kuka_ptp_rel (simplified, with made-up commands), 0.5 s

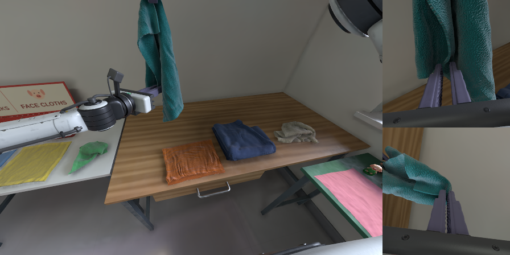R joints 125 8 -79 59 74 -82 -45, 647 -17 1407, 81 11 -58, 57 7 82, 4. L joints 90 38 -95 105 8 -35 85, 656 15 1142, 84 -52 -17, -53 -85 0, 14. Torso joints 395. Base. Head -12 42. Camera 152 -17 1371, 73 -15 -67, -21 -98 0

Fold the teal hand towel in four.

R: GRIP(1.3)
L: PTP_REL {A1 -1.50, A2 -1.05, A3 0.50, A4 -0.22, A5 -1.50, A6 -0.91, A7 0.40}
